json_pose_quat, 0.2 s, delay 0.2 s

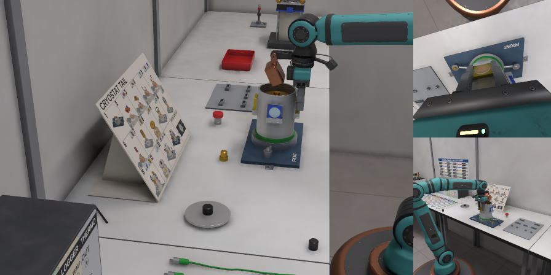R 386 -219 135, -1 1 -100, 35 94 0, 39. Camera 953 1374 827, -16 -89 -44, -99 17 1
{"arm": {"position": [0.386, -0.219, 0.135], "rotation": [0.007, -0.180, -0.984, -0.003], "gripper": 0.039}}

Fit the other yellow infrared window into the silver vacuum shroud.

{"arm": {"position": [0.386, -0.219, 0.132], "rotation": [0.007, -0.180, -0.984, -0.006], "gripper": 0.050}}
